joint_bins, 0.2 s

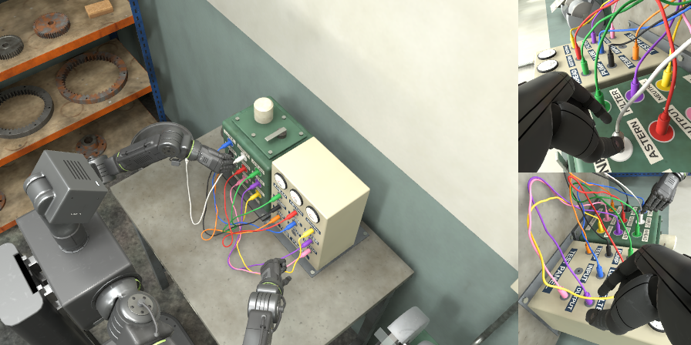R joints 59 91 -71 133 74 -24 -50, 459 -265 207, 72 -9 -69, 14 99 1, 9, tips 13 24 105, 12 55 106, 5 36 62, -8 34 55, -18 33 50. L joints 27 35 -22 119 53 -59 -71, 557 127 213, 84 -2 -55, 2 100 1, 9, tips 13 -24 105, 13 -55 106, 6 -36 63, -8 -34 55, -18 -32 50. Torso joints 790. Base. Camera 72 -688 1464, 34 47 -81, 80 -60 -1

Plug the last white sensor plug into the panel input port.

128 128 128 128 127 128 128 29 128 128 128 128 128 128 128 128 128 128 128 128 128 128 128 111 139 145 153 122 121 144 30 128 128 128 128 128 128 128 128 128 128 128 128 128 128 128 128 128 128 128
